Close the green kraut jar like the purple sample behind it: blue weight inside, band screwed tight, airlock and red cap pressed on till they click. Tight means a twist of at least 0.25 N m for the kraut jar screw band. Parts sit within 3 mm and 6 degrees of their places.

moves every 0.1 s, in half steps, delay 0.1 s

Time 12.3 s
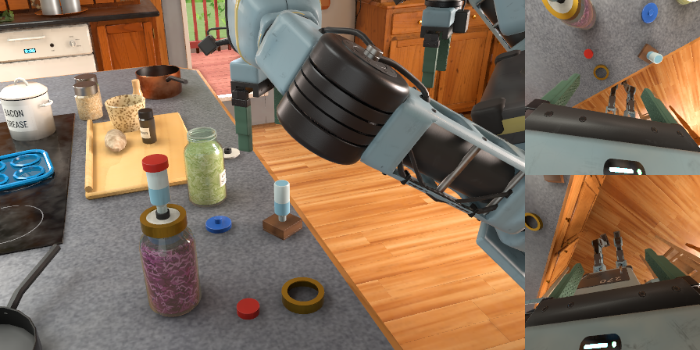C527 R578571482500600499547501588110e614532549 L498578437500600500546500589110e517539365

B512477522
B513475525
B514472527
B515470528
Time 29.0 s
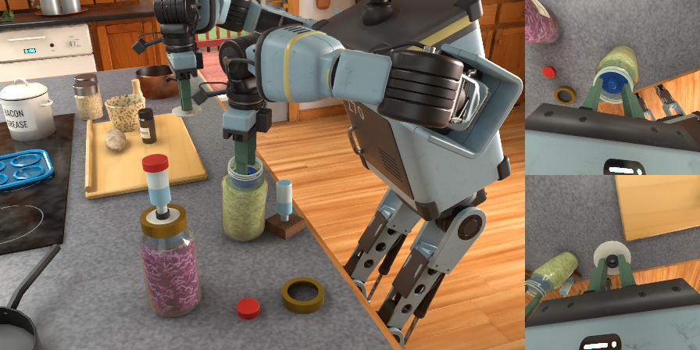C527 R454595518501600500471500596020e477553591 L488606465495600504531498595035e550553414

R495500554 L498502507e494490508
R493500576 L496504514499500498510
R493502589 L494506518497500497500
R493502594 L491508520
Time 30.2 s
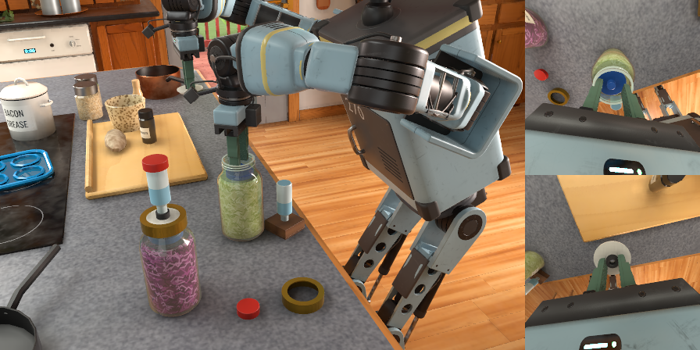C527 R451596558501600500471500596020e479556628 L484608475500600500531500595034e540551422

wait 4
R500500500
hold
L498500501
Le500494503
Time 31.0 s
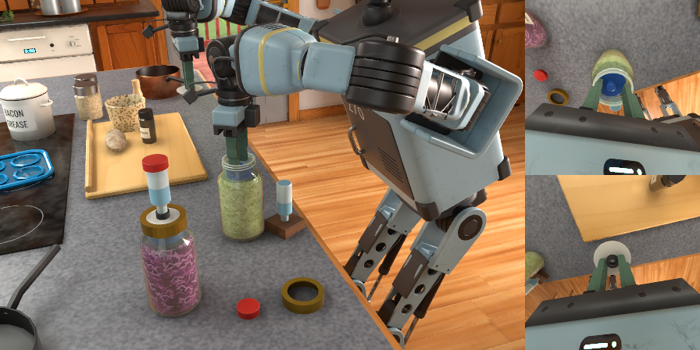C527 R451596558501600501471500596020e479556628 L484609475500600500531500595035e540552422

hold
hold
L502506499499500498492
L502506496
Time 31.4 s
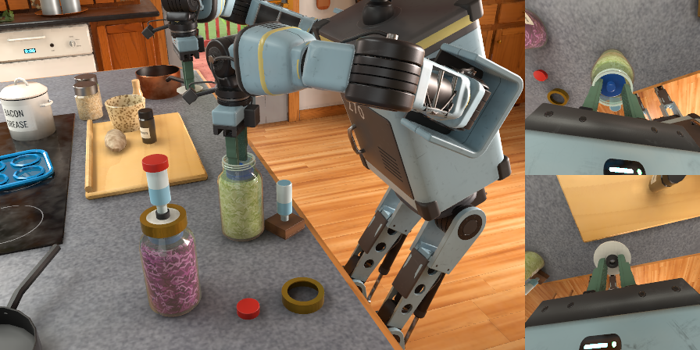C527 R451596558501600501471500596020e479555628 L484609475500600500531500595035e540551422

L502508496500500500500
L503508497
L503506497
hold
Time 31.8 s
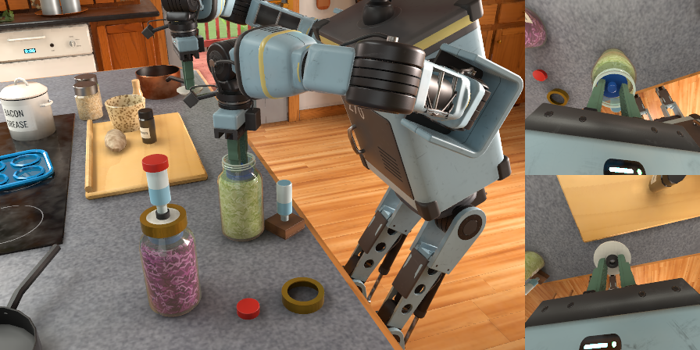C527 R451596558501600500471500596020e479555628 L484610474500600500531500595027e540552422

hold
L500500500500500500473
hold
hold
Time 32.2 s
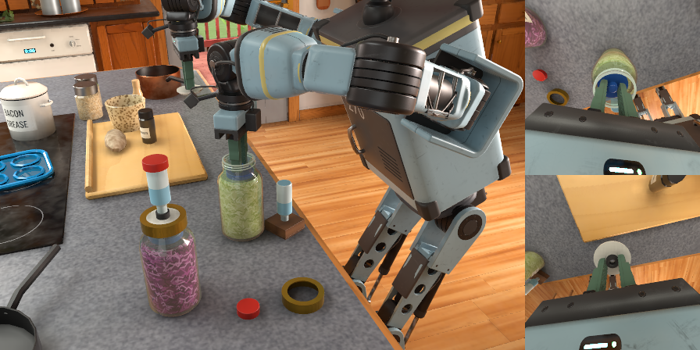C527 R451596558501600500471500596020e479555628 L484610474500600500531500595015e540552422

L500500500
hold
L500500503
L498500504
L498500504
L498500504
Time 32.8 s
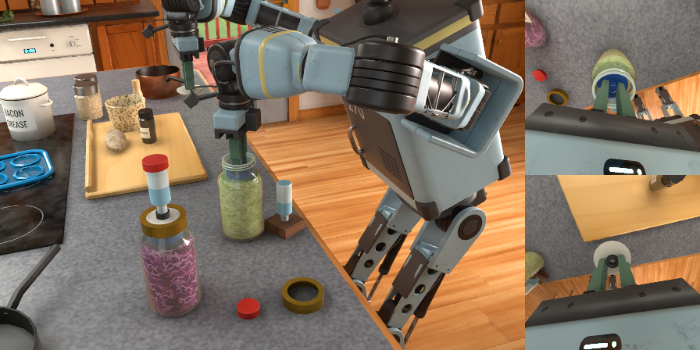C527 R451596558501600501471500596020e479555628 L484610475500600500531500595015e540552422

hold
hold
hold
L500500500500500500511
hold
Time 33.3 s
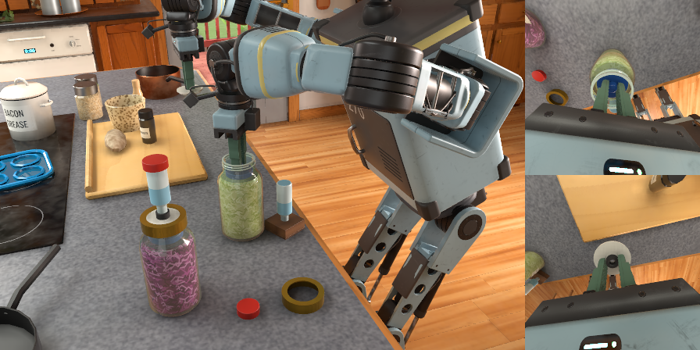C527 R451596558501600501471500596020e479555628 L484610475500600500531500595015e539552422

hold
hold
L500492500
L500478500
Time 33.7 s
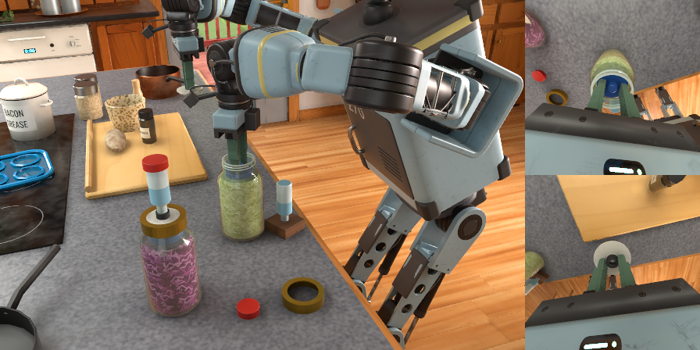C527 R451596558501600501471500596020e479555628 L484610475500600500531500595026e540551422

L500464500
L500458500
L498466501
L500484500
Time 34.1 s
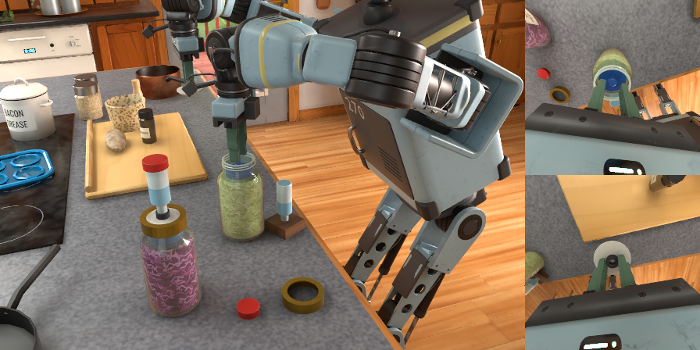C527 R451596558501600501471500596020e479555628 L484604475500600500531500595026e540549423

L500498500500500500540
L500500500500500500540
L500500500500500500540
L500500500500500500540e501496502
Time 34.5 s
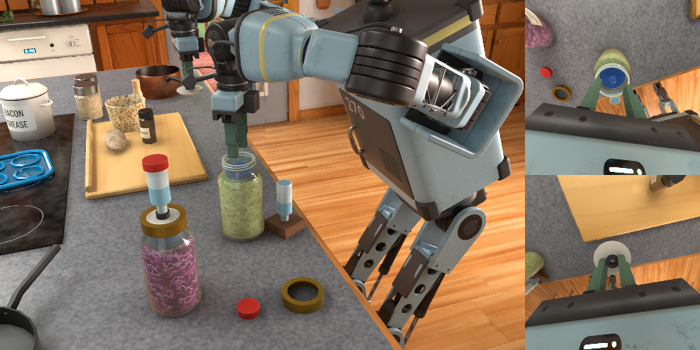C527 R451596558501600501471500596020e479555628 L484602475500600500531500595054e540549423

L500500500500500500531e501496502
Le501496502
L500500500
hold
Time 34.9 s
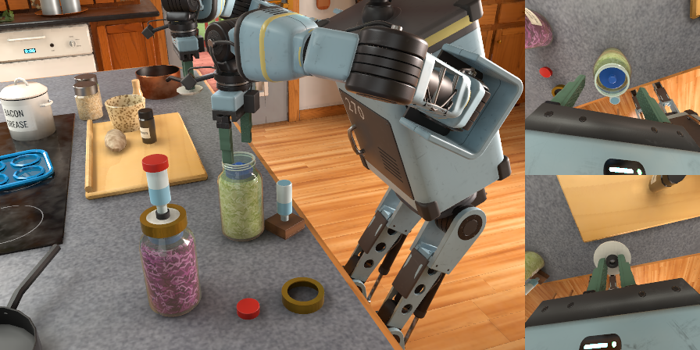C527 R451596558501600501471500596020e479556628 L484602475500600500531500595092e541548423

L500510500
L500526500
L500538500
L500538500
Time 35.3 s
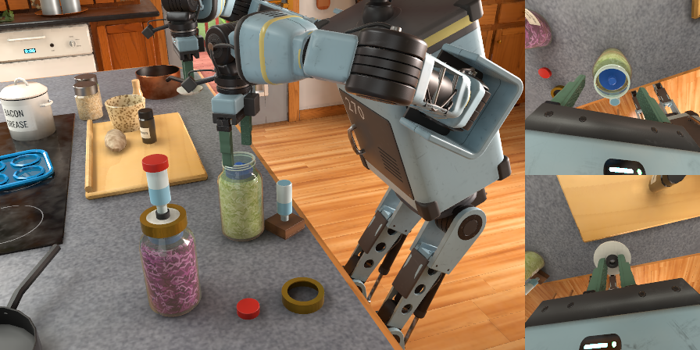C527 R451596558501600500471500596020e479556628 L484605475500600500531500595092e540550423

L500526500
L500512500
hold
hold
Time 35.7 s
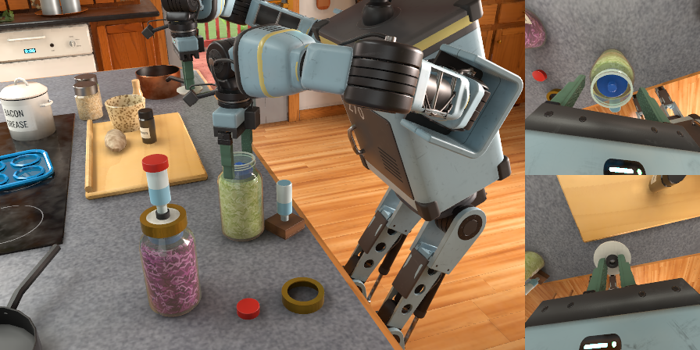C527 R451596558501600501471500596020e479556628 L484610475500600500531500595092e539552422

hold
L500500500500500500460
L500500500500500500460
L500500500500500500460
L500500500500500500460
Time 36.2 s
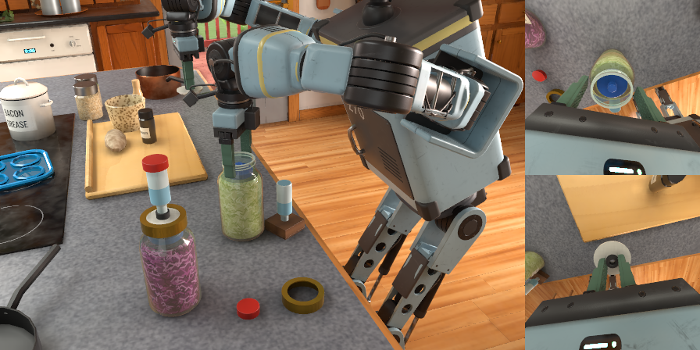C527 R451596558501600501471500596020e479556628 L484610475500600500531500595068e539552422

L501500502500500500460
L501500502500500500490
L501492502500500500490
L501476502500500500490
L498464507500504500500
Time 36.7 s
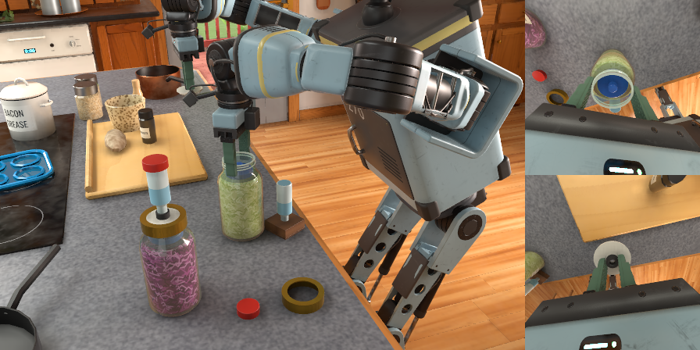C527 R450596558501600501471500596020e479556628 L484610475501600500531500595065e540551422

L490460516501510502500e497476515
L483464527501516502500e484484524
L480476535498522501500e476492528
L478490539500524500500e470500530
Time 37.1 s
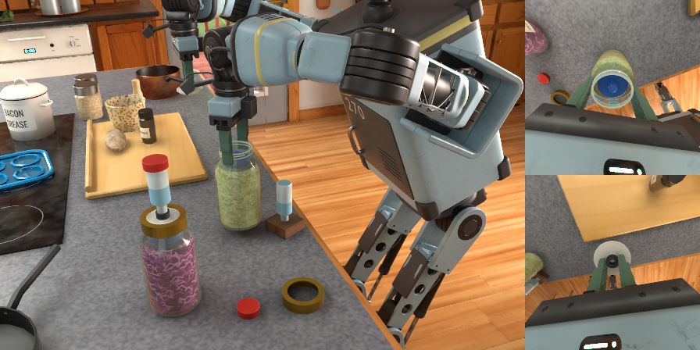C527 R451595558501600501471500596020e479556628 L481603479500600500540500592065e536549427

L476492540501524502500e472498531
L476492540501524502500e470498536
L478494539500526500500e473500533
L478494539500526500500e471504534
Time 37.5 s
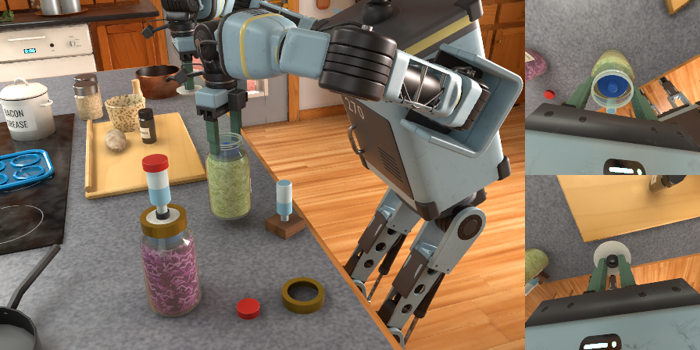C527 R450596558501600501471500596020e479555628 L476604488500600500556500583065e530549434

L476492540500524500500e473504536
L478494539500524500500e474502537
L478492539498524501500e477500538
L478490542500524503500e478498539
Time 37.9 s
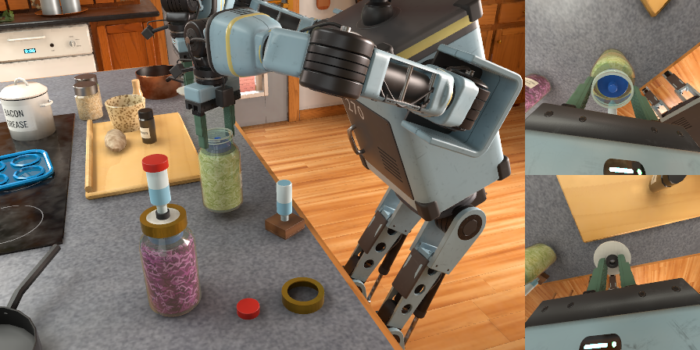C527 R450596558501600501471500596020e479555628 L471604496501600500571500571065e524550442

L479494541500526500500e480502538
L478494539502526499500e478506539
L478494539500524500500e478506542
L481496537500522503500e481506537
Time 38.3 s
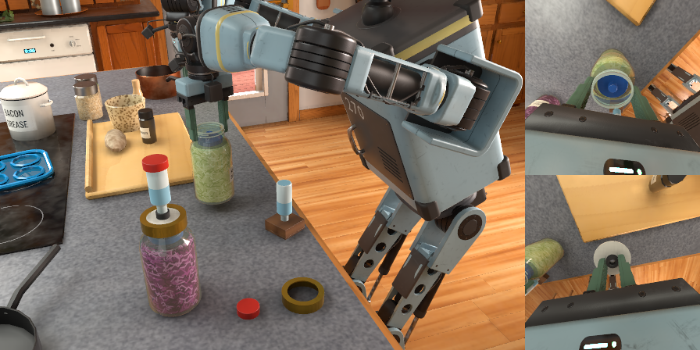C527 R450596558501600501471500596020e479556628 L466604505501600500583499556065e518552450

L486502530501518502500e485508528
L491514518502512499500e488512517
L495518507e494508508
L498516501e497506503
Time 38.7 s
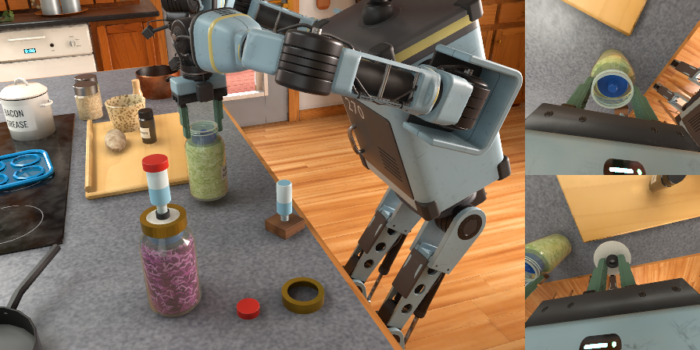C527 R450596558501600501471500596020e479555628 L462607510500600501589499546065e516555454

L503512500e499506498
L503504500e500504497
L503498500
hold
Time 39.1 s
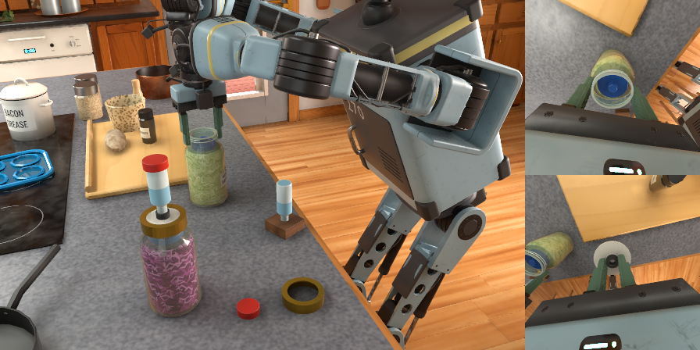C527 R451595558501600500471500596020e479555628 L462610510500600501589500546065e516556454

hold
hold
L502498499
L502508499500500500525
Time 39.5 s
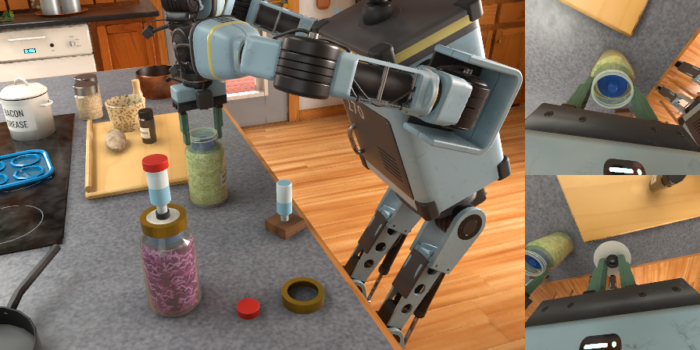C527 R450596558501600501471500596020e479555628 L462610510500600500589500546065e516556454

hold
hold
hold
R500500497 L500496500
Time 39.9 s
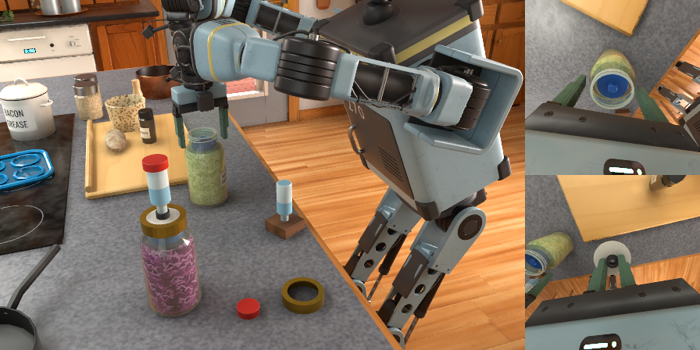C527 R451596558501600501471500596020e479555628 L462611510500600500589500546090e515556454

R501500476 L500474500
R500500450 L503452495500498500500
R498500423 L516458469500488500500e521472475
R499500405 L531478440500474500500e532478445
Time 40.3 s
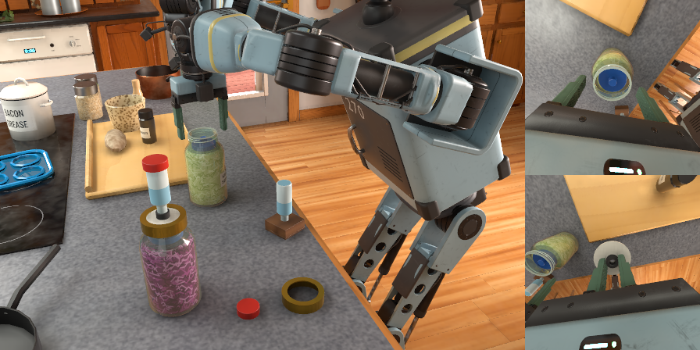C527 R451596549501600500471500596020e477555619 L464604508500600500587500549090e518552452

R501500395 L541500421500466500500e539490425
R503502394 L546516415500464497504e544498422
R501500395 L546520415502464499500e553498420
R501502401498500501500 L546524418500464500500
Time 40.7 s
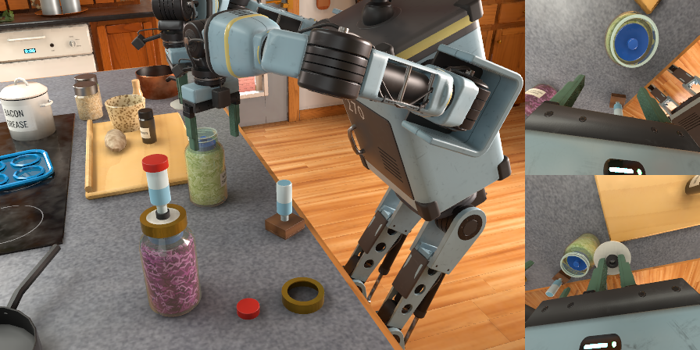C527 R451596526501600501471500596020e476554598 L473606490500600501571500570094e528551435

R500500409 L546522415499464498500
R501500423 L546522415499464498500
R501500445 L545524413500462500500e566510435
R499500464 L546526415500462500500
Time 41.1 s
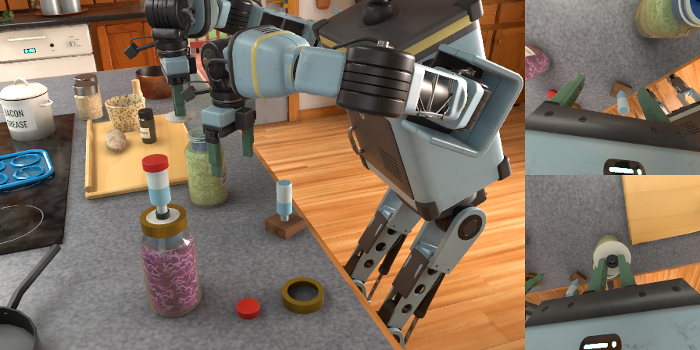C527 R451596509501600501471500596020e478554580 L483611472500600500549500587094e541554420

R497500484 L546528415499464498500
L547532416500464497500
L546532415500464500500e571526454
L546536415500462500500e575524459
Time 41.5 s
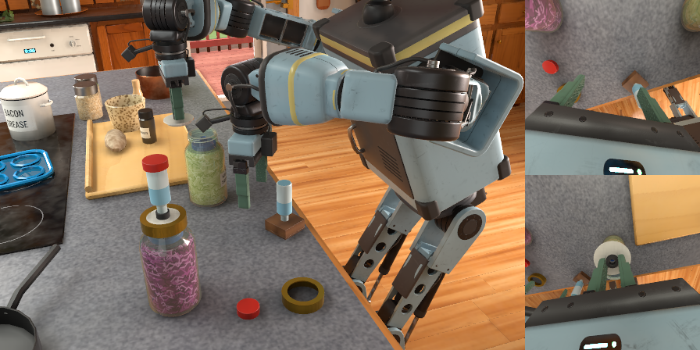C527 R451597507501600500471500596020e479554578 L494618453500600500523500597094e557559408

L546536415499462498500
L546534415499464498500
L546536415500464500500
L545536416500464500500
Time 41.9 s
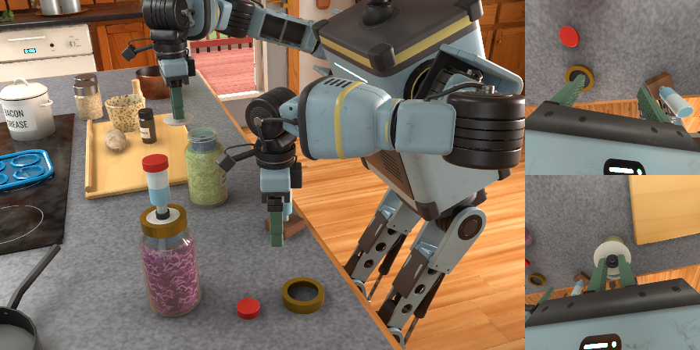C527 R451596507501600500471500596020e479554578 L504626434500600500495500600094e573566401

L540534423499468498500
L534528435499472498500e551522489
R500500500 L526520453499478498500e536514493
L516512469498486501500e523508496
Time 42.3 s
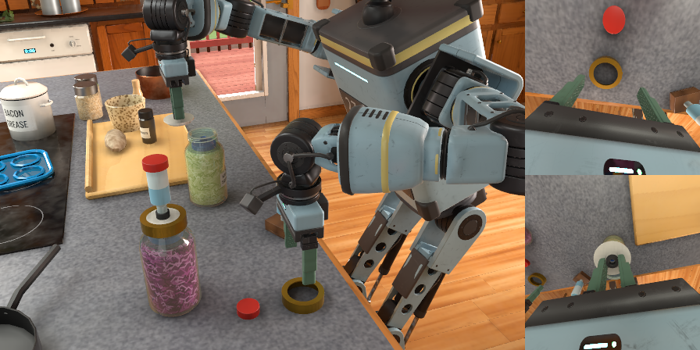C527 R451596507501600500471500596020e479554578 L511632420501600500474500597094e585572399

L508506485
hold
hold
hold
hold
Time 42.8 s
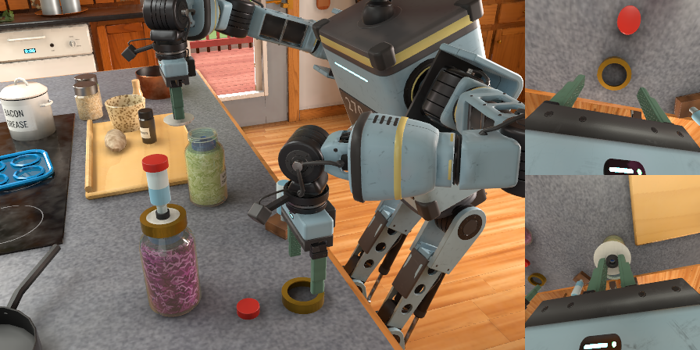C527 R451596507501600500471500596020e479554578 L512633418500600500472500596094e587573398

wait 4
R518506503 L498520501
R535514507500500503500 L497540503
R542516509 L497550503
R542514507 L497548503
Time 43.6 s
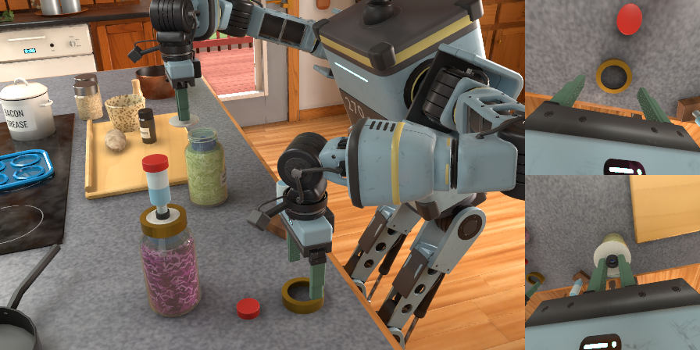C527 R456598508499600500471500596020e478554582 L512638419500600500471500596094e585574398

R535514505 L498544501
R525514505 L500536500
R511514504e498500510 L500522500
R503516500e500500503
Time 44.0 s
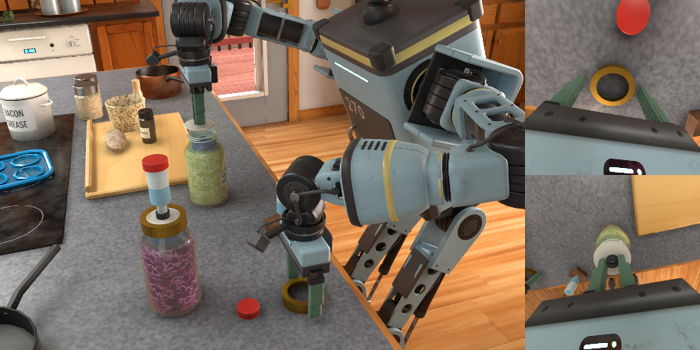C527 R463601509499600500471500596020e477555585 L512646419500600500471500596094e584576398

R500518500
R500518500
R499514498
R499510498
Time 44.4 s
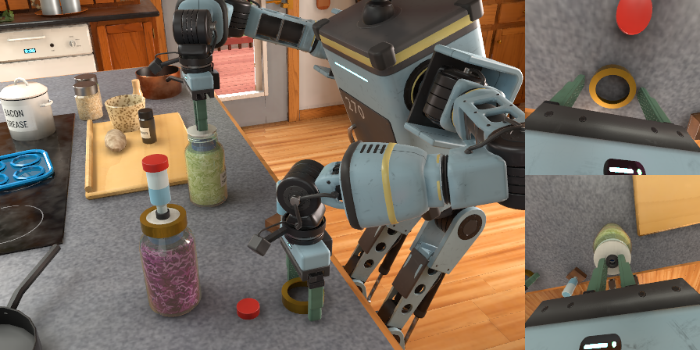C527 R463605509500600500471500596020e476556585 L512647419500600500471500596094e584576398

R499508498
hold
hold
L499500498502500499460
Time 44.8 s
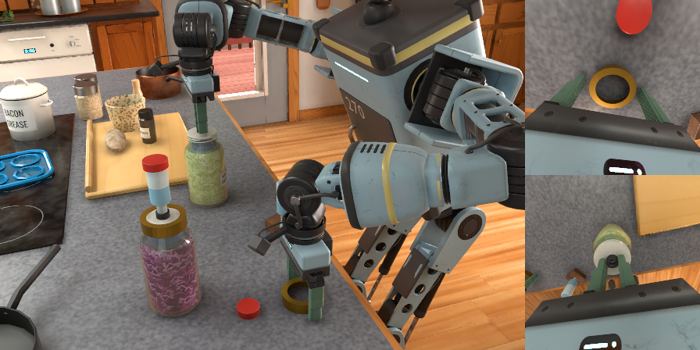C527 R463606509500600500471500596020e476556585 L512647419500600500471500596094e584576398

L499500498502500499460
L500500500500500500460
L500500500500500500460
L500500500500500500490
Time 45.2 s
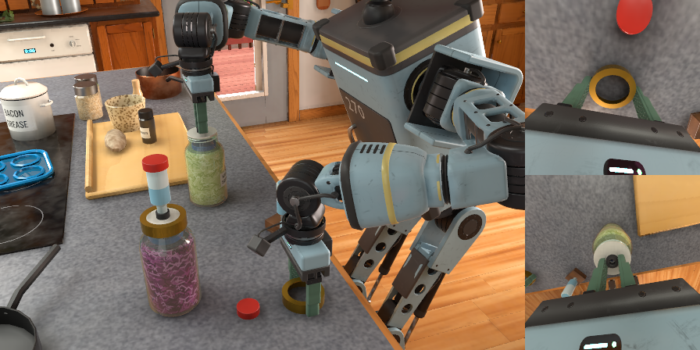C527 R463606509500600500471500596020e476556585 L512647419500600500472500596072e584576398

L497500500500500500490
L497488503500498500490
R499500498 L495464504
L487446522500492500500e488474502
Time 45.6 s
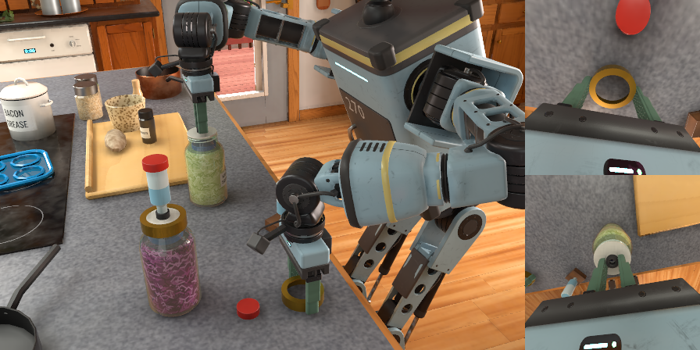C527 R463606509500600500471500596020e476556585 L511644419500600500471500596072e584575398

L471440553500482500500
R500500500498500501513 L461442575499476498500
L457444583499472498500
R498488501 L457444583500472500500
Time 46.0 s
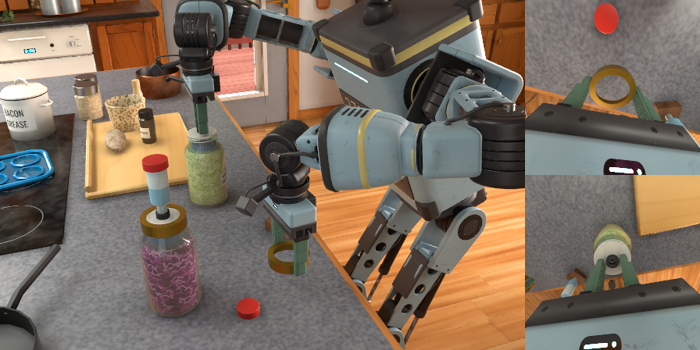C527 R463606509499600500471500596033e476556586 L504631434501600499455501589072e573567401

R499466506 L457444583501472502500e433454529
R499456527 L457444583503472500500
R497466562 L457444583502472499500
R493476589 L457444583500472500500
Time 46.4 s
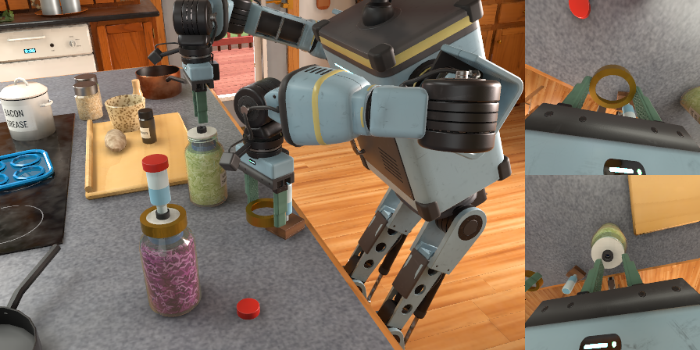C527 R463598516499600500471500596033e476553592 L494619451501600500437500578072e557558408

R493480597e500488594 L457444583500472500500
R494482599502500499540 L457444583500472500500
R495482598502500499540 L456446581501472502500
R495484598500500497540 L456450581500472500500e446458566
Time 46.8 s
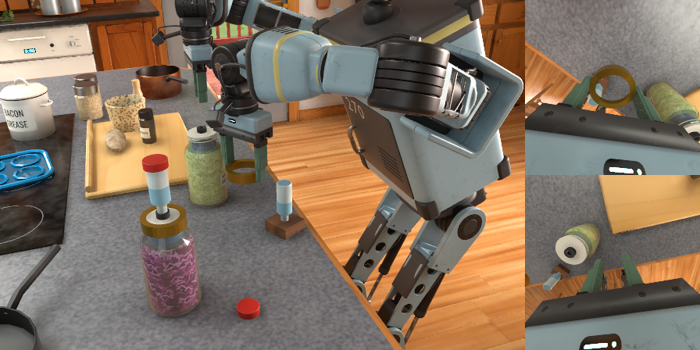C527 R461595534499600500471500596042e476551607 L486608467501600500424501565072e547551417

R494482599499500498540 L454450585500470500500
R494484599500500500530 L455460590500468500500
R494484599 L452474592500466500500
R494482596502500499500e529504575 L451488591500466503500e448486585
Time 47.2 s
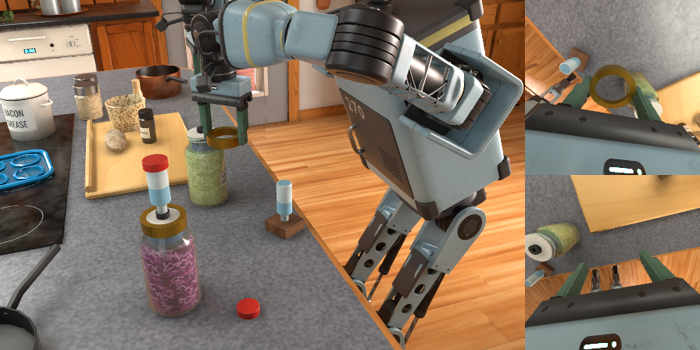C527 R459590559499600499471501596094e481554631 L475598489501600500409501542072e531542437

R494482596e533504571 L452500589500464503500e454490585
R495484585e530508561 L457506586501466502500e458496584
R497488565e524506545 L462508576500470500500
R498494538e513506525 L469508557500476500500
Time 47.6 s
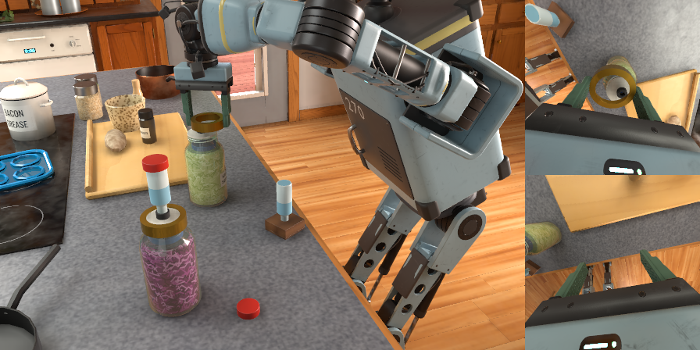C527 R458587577499600499471500596094e487555645 L465598507501600500402501518072e522541456

R499496514 L480506538501484502500
L488504520501492502500
hold
hold
